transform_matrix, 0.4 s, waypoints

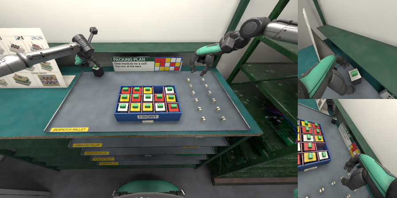R 557 -231 161, 0 0 -100, 76 65 0, 25, tips 15 26 125, 24 67 126, 6 66 126, -10 40 66, -21 40 59. L 718 319 100, 43 -15 -89, -34 -94 -1, 62, tips 15 -8 124, 24 -85 126, 6 -85 126, -10 -40 66, -21 -39 60. Base. Head -1 43. Camera 125 -1 462, 66 -1 -75, -1 -100 0
right matrix: -0.646 0.763 -0.005 0.557 0.764 0.646 -0.001 -0.231 0.002 -0.005 -1.000 0.161; gripper: 0.025; thumb: 0.015 0.026 0.125; index: 0.024 0.067 0.126; middle: 0.006 0.066 0.126; ring: -0.010 0.040 0.066; little: -0.021 0.040 0.059
left matrix: 0.838 -0.341 0.427 0.718 -0.307 -0.940 -0.148 0.319 0.451 -0.007 -0.892 0.100; gripper: 0.062; thumb: 0.015 -0.008 0.124; index: 0.024 -0.085 0.126; middle: 0.006 -0.085 0.126; ring: -0.010 -0.040 0.066; little: -0.021 -0.039 0.060
base: 0.000 0.000 0.000
head: -0.013 0.749

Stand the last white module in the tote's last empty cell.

right matrix: -0.646 0.763 -0.005 0.556 0.763 0.646 -0.001 -0.231 0.003 -0.004 -1.000 0.162; middle: 0.006 0.067 0.126; little: -0.021 0.040 0.060
left matrix: 0.834 -0.350 0.427 0.732 -0.312 -0.937 -0.158 0.319 0.455 -0.001 -0.890 0.074; thumb: 0.015 -0.010 0.124; index: 0.024 -0.084 0.126; middle: 0.006 -0.084 0.126
